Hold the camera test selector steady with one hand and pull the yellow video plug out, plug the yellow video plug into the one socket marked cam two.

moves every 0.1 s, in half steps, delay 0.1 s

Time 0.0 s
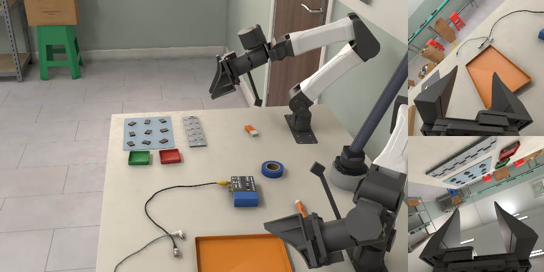C530 R504659580412546488502478403075 L535660428411545512540563567075

hold
R498500498500500498500 L498498502494504501500
R499500494499502496497 L495496505485510501500
R499500485499502494500 L490496516473524502500
R499498473499500494496 L485496532460538504500
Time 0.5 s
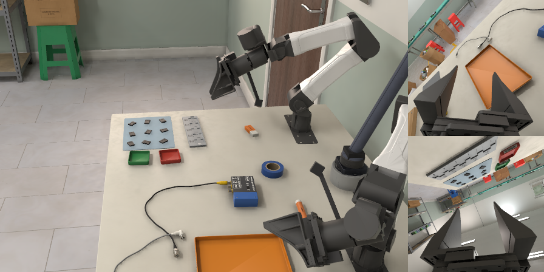C530 R505660579413548488501477403072 L534660429412545514543566562075

R500496461500498492500 L481496543450550504500
R502498449501498488495 L479498551446556505500
R504500442499498485500 L479500553443560508500
R503502435499498484496 L481502553444562513500
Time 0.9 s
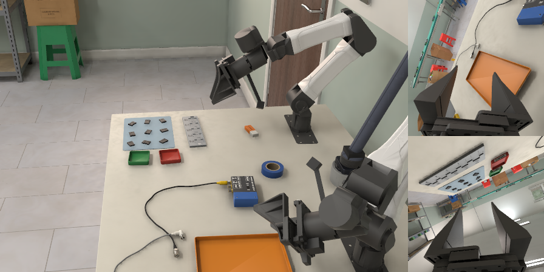C530 R505660570417553485502477403063 L531660439418550529556580522075

R504502431500498482500 L481504549446564515500
R503502427500496482495 L480506545448562516500
R503502427500496482500 L484508546449564518500
R503502427500496480495 L489508545453566519500
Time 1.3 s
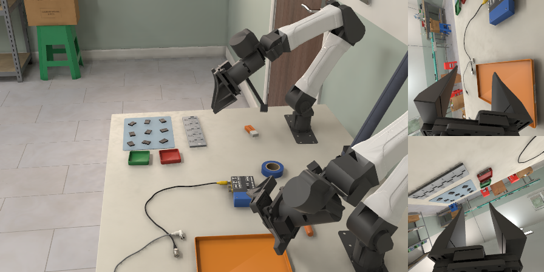C530 R506662557424563482503476403054 L529662449429555544547583471075

R503504427500496480500 L491510543455566517500
R504510425500496480495 L491512543457566520500
R505512427498496479500 L491514541459566522500
R507514426497494477496 L489514541460568524500
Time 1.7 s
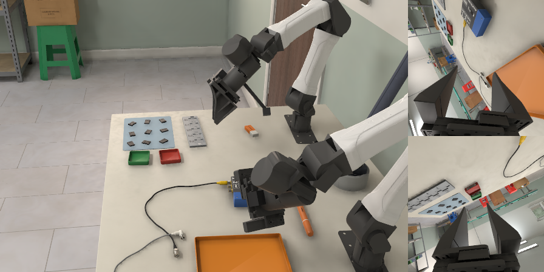C530 R507663542434572478504474403044 L527664458444561556513573433075

R507514426497492475500 L491512541464570525500
R508516424497492475495 L493508542470572528500
R508518424498492473500 L494510538469572530500
R510522424498492473495 L491514531469570530500
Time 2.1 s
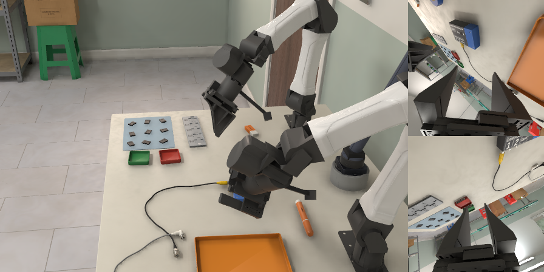C530 R508666529447581474504472404035 L526667466460566564466555423075

R510524424498492471500 L490518529469570530500
R513526427498492471497 L490520527471570531500
R512524431498492471500 L494518529477574532500
R512524441498492473500 L495516532483574531500
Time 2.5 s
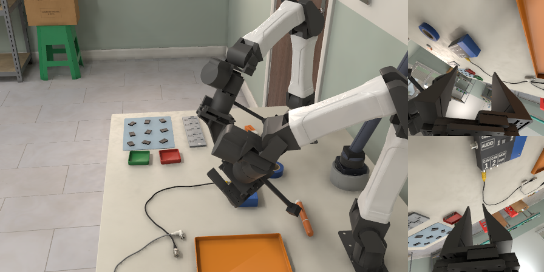C530 R510670515463589471504471404027 L524670472477571566424529442075

R508522451499494475500 L496516530486570530500
R507520458498494479497 L495516525484566529500
R505516466499496484500 L494514517485554523500
R505510478499498487500 L496510511488538516500
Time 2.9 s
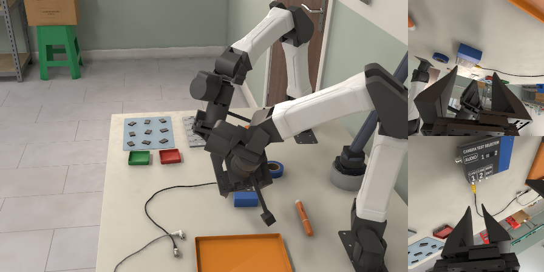C530 R510674507477592469504469405024 L523673477492575565402507481075

R505506485 L497506505492522509500
hold
L498502502498504502500
hold
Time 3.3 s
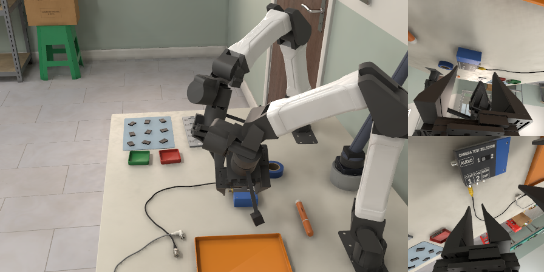C530 R511675505480593469504469405024 L523674478496577564400501494075

R503504495
R503510496501500496500 L503504505
R504520501505500497500 L512508511500500502500
R506528501505502497500 L523516519
R506532501504502499500 L532522525500498502500
R510538500507502497500 L525530526
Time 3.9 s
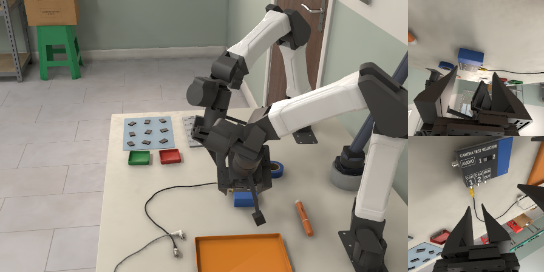C530 R511676505480593470503470405024 L525676480497577564400501494075

R512542501507504495497 L514538521500498502500
R511544498507504495500 L505542515498500500500
R510540500507504497500 L501542515
R506534499 L502540511
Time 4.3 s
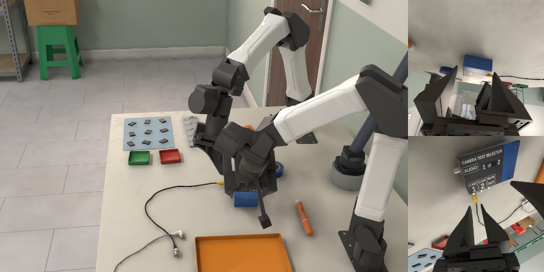C530 R512681505481594473501472404021 L528682485496577564400500494075

R506528501504502499500 L507534506
L506524501
R502518500504502499500
L502510498498498500500
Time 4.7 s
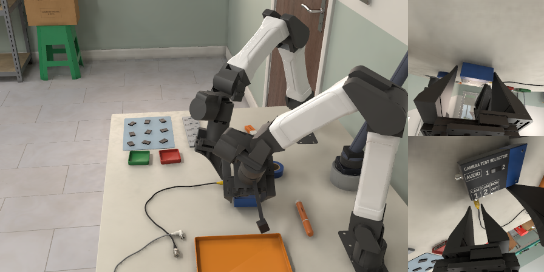C530 R513684505481595474501474404021 L528687486496577564400500494075

hold
L504508499498498500488
R500514500 L502504500
R498518498 L500498502500494502474
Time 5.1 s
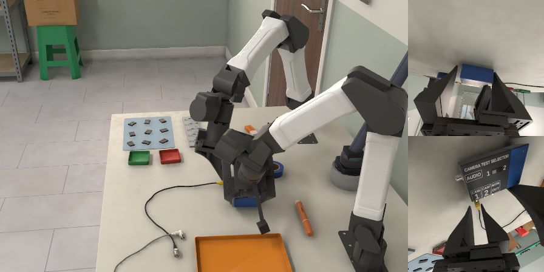C530 R513685505482595474500474403021 L528687486496577564400500494066

R495524495502502500500
R493530492
R493530492502502502500 L500500498498498502500
R495526495 L503506495496496499500
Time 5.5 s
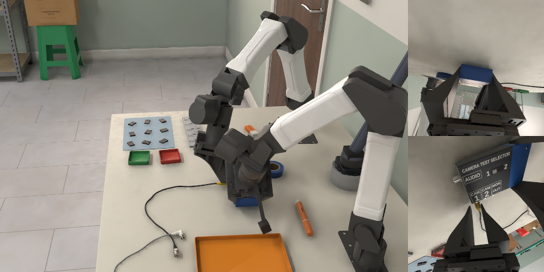C530 R513687504482595474500474403021 L529687486495577564400500492060

R496520497 L519522479487496493500
L538544455475494484500
L548552447470492479500
L550554445470492479500
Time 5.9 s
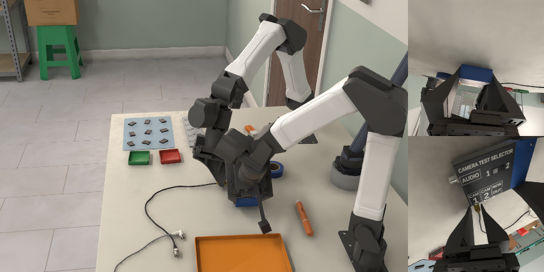C530 R512689503481595474500474404021 L529688486495578563400500491060

L548554445
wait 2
R500510498502502500479 L550554445
R499506496
R498506498
hold
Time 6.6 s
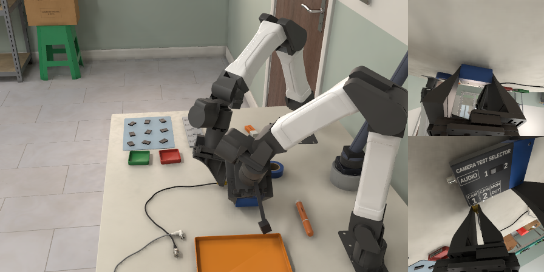C530 R512689503481594474500473404009 L529688486495578563400500491060

hold
R437480487495506525500 L588564439467498462500
R374452476485512550500 L629572431462506447500
R321422468478522573500 L676582410452510429500
R265386469470534594500 L720590387441512410500
R218344471464548613500 L744592372433514400500
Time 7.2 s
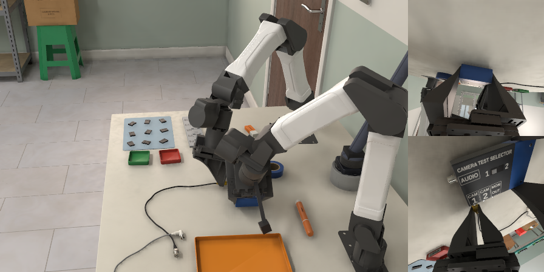C530 R510688503478594473502473404009 L530688486496578563400501492060

R234324481461550606500 L743588367431512400500
R425426496488514530500 L670576393443500429500
R611552499514474454500 L594564424457492460500
R686604511527460420500 L565560436465490470500
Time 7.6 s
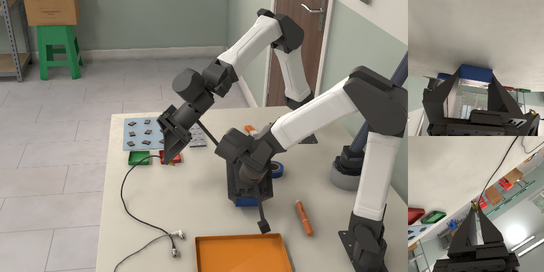C530 R476670500434569470498458409009 L531688486498578562400501494060

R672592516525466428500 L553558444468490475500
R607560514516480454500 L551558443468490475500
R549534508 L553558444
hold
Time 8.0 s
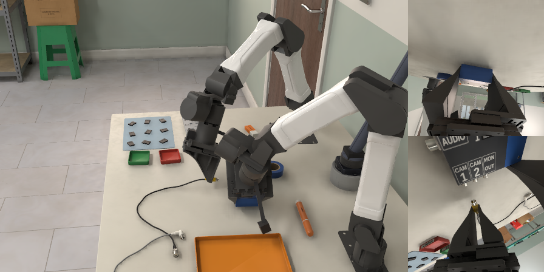C530 R505685502476593472503471404009 L529688486495578563400500493060

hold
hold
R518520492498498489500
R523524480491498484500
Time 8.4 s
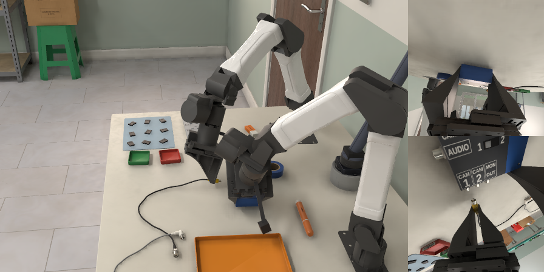C530 R506686502477593471503471404009 L529688486495578563400500493060

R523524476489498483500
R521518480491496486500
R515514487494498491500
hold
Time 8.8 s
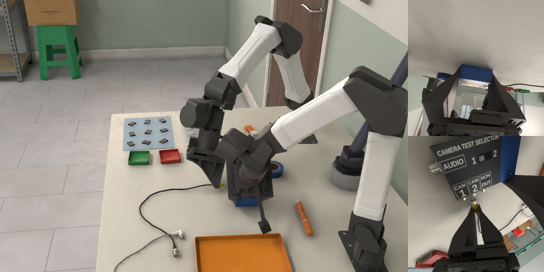C530 R509688499485593466502466406009 L529688486495578563400500492060

hold
R505512497
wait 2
R513512499501498494500 L552558446468492477500
R518514500502498490500 L552558446468494477500
R520514500
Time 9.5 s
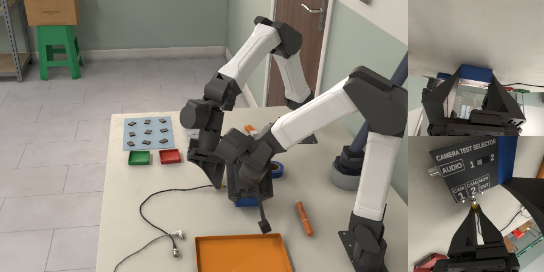C530 R510688498487593465502465406009 L529688486495578563400500492060

R516512499502498492500
hold
R518512500502498492500 L550558445
R534512503503496486500 L538556445467492483500
R549512508504492480500 L526552444468490487500
R553512509505492478500 L524552444468490487500
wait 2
R558502496499492477500 L524552446
R562494487493490476500 L520554445468490489500
R560496488
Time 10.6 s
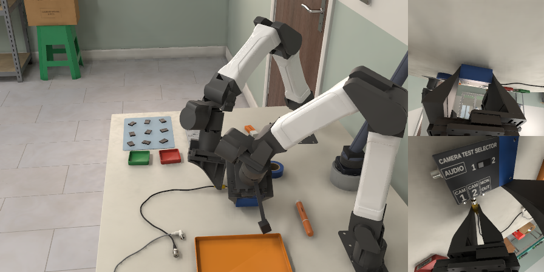C530 R511688498489593465502465406009 L529688486495578563400500492060

R557494490
R563496491495490476500 L516552444469490491500
R569496492498488473500 L514550446
R565496491497490475500 L515552446
R561496490495490476500 L517552446
R560496488
L518552444
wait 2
R559504500511490478500 L516550444469488491500
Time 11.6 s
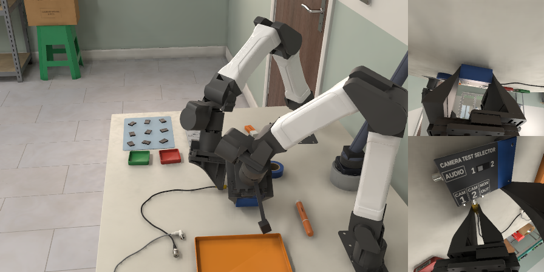C530 R512688498490593464502464407009 L529688486495578563400500492060

R571508513526490473500 L505550440466486495500
R646504533534482444500 L463544425461474510500
R728496552535478409500 L413538410453462529500
R786478570541478382500 L375528394450450545500
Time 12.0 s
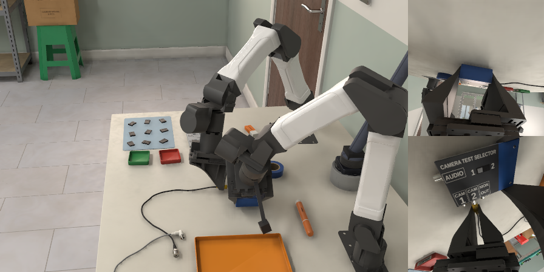C530 R513688499492596473503473404009 L528688485494578562400499491060

R826462583547478363500 L347518382445442556500
R825460585547478365500 L345518383
R802466578542480376500 L360520391448446550500
R716488554528484414500 L414532412457462532500
R617504527513490458500 L475544433464478507500
R522500505503500496500 L539552441467492483500
R449490489493508523500 L585560444469500463500
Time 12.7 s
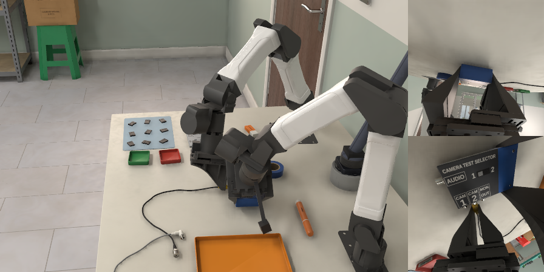C530 R514688499493596473503473404009 L528688485494578562400499491060

R465496493495504515500 L575558444468498467500
R496502499498500502500 L551556443468494477500
R502502500498500500500 L545556442468492479500
R502502500498500500500
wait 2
R500502500 L533540460479496485500
R500502500500500500514 L517524479488498491515
L510514490493500494500
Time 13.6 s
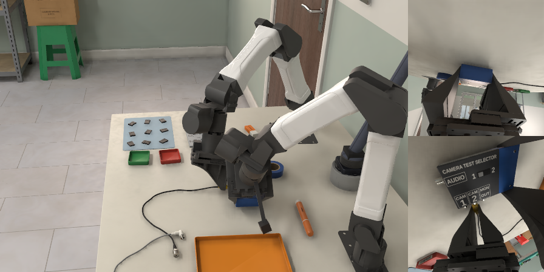C530 R513688498490596473503473404009 L529687486495578563400500492060

R498502502 L501506496498500500500
L500504498
R500500498 L500502498498500500500
R498490498498498502500 L497494493500500500500
R494476499496498501505 L496482489500502502500
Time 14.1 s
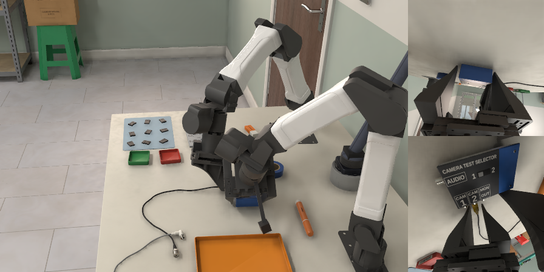C530 R513688498490596473503473404023 L529687486495577563400500492075

R494460501 L498466481
R491442506496498501506 L498448473
R485426513 L504432464
R484414517493500503508 L511424457
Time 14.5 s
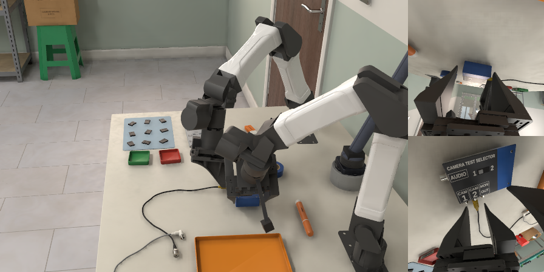C530 R512684500491596474503474404034 L530682481496578562400500492075

R487412522 L520420455
R493418525495498503503 L521424459
R495434522 L519440469
R497450514 L512458482
